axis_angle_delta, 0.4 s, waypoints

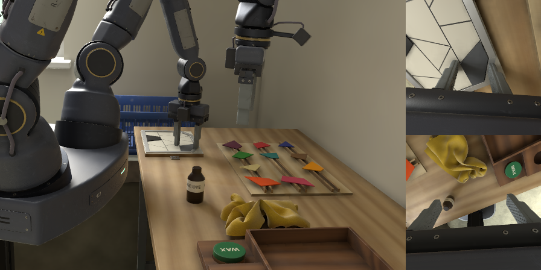R 445 -27 1046, 0 0 -100, 0 -100 0, 110. L 251 417 827, 0 0 -100, 98 -19 0, 50. Base. Camera 500 -893 1244, -15 95 -28, 98 17 7

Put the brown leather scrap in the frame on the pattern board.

right position: 0.0 0.0 0.0; rotation: 0.38 -0.92 -0.02 0.1
left position: 0.9 0.1 1.7; rotation: 0.66 -0.75 0.00 0.4; gripper: 5.8
base: 0.0 0.0 0.0
